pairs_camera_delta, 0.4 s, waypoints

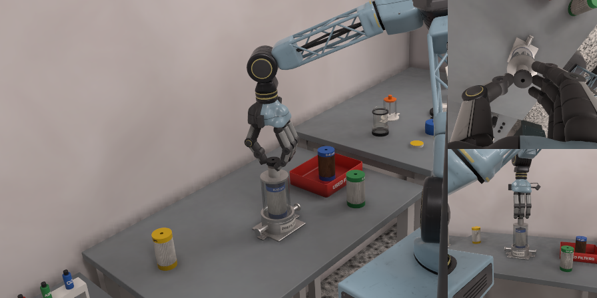R 138 25 1652, 12 90 42, 90 8 -43, 35, tips 0 -29 175, 30 26 177, 0 29 178, -30 25 177. Camera 966, -11 -90 -42

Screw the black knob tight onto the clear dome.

position x=+1 y=+0 z=-1 rotation rx=+4.6 ry=+37.3 rz=+16.9 grip=-15 thumb thumb_x=+0 thumb_y=+9 thumb_z=-2 index index_x=+0 index_y=-3 index_z=+0 middle middle_x=+0 middle_y=-8 middle_z=-1 ring ring_x=+0 ring_y=-4 ring_z=+0
